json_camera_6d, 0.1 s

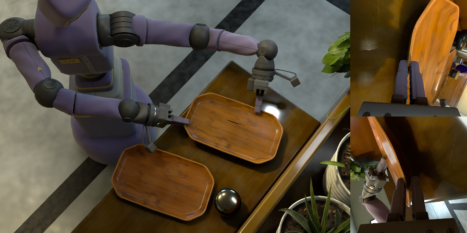R 26 18 1215, 91 20 36, -41 32 85, 7. L 255 -26 1232, -9 95 29, -26 26 -93, 3. Camera 1161, -2 -38 -92
{"right": {"position": [0.026, 0.018, 1.215], "rotation": [-0.056, 0.925, -0.376, -0.408, 0.323, 0.854], "gripper": 0.007}, "left": {"position": [0.255, -0.026, 1.232], "rotation": [0.962, 0.156, -0.225, -0.260, 0.259, -0.930], "gripper": 0.003}}

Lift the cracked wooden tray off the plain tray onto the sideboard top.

{"right": {"position": [0.029, 0.021, 1.223], "rotation": [-0.058, 0.924, -0.378, -0.404, 0.325, 0.855], "gripper": 0.000}, "left": {"position": [0.259, -0.022, 1.240], "rotation": [0.964, 0.147, -0.222, -0.255, 0.265, -0.930], "gripper": 0.000}}
